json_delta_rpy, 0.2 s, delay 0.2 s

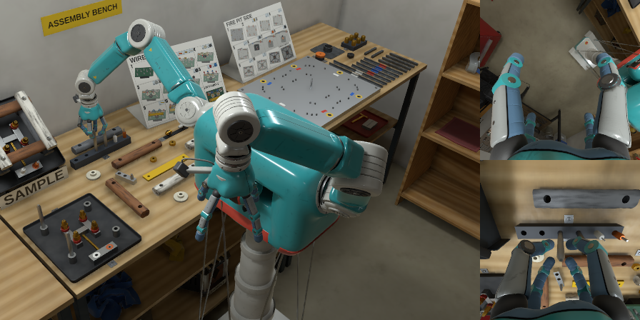R 131 -726 115, -1 0 -100, -71 71 0, 29, tips 0 -21 124, 21 0 123, 0 21 123, -21 0 123. L 433 237 576, 1 0 -100, 0 -100 0, 126, tips 0 73 123, 73 0 123, 0 -73 123, -73 0 123. Base. Camera 944 686 1240, -60 -51 -62, -68 73 6

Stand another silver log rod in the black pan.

{"right": {"position": {"x": -0.4, "y": 0.1, "z": -11.4}}}
